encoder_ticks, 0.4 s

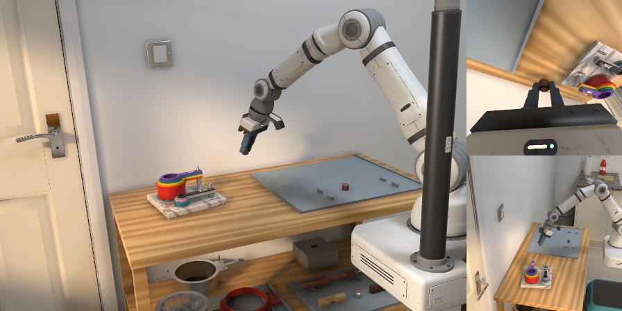R joints -25 30 94 8 31 -15, 643 294 143, 35 24 -90, -57 82 0, 21. Torso joints 404. Base. Camera -833 854 571, 91 -32 -27, -34 -94 -6
1759,2388,3122,2133,2400,1879,21,404,0,0,2048

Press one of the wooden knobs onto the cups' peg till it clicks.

1674,2469,2976,2081,2459,1984,11,404,0,0,2048
